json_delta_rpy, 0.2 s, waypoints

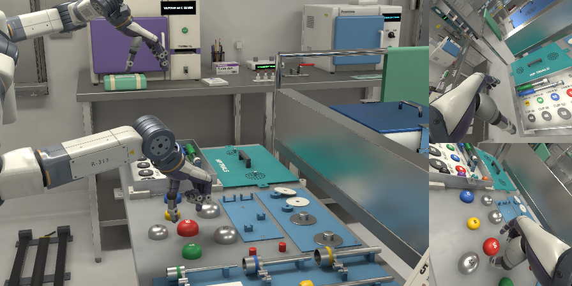R 411 -471 50, 0 0 -100, 94 35 0, 38, tips 15 10 124, 15 84 125, 6 43 74, -10 40 66, -22 39 60. L 520 31 293, 0 0 -100, -100 0 0, 96, tips 15 12 123, 21 -106 124, 4 -106 125, -13 -107 122, -28 -104 102. Base. Camera -30 -1433 526, 45 85 -29, 88 -47 -1

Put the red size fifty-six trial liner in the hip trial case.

{"right": {"position": {"x": 0.0, "y": -0.2, "z": -2.3}, "rotation": {"roll": -0.2, "pitch": 0.1, "yaw": -0.1}, "thumb": {"thumb_x": 0.6, "thumb_y": 0.3, "thumb_z": 0.0}, "index": {"index_x": -0.1, "index_y": 0.7, "index_z": -0.3}, "middle": {"middle_x": 0.0, "middle_y": 0.1, "middle_z": -0.1}, "ring": {"ring_x": -0.2, "ring_y": 0.2, "ring_z": -0.7}, "little": {"little_x": 0.2, "little_y": -0.1, "little_z": 0.0}}, "left": {"position": {"x": -0.1, "y": 0.2, "z": 0.0}}}
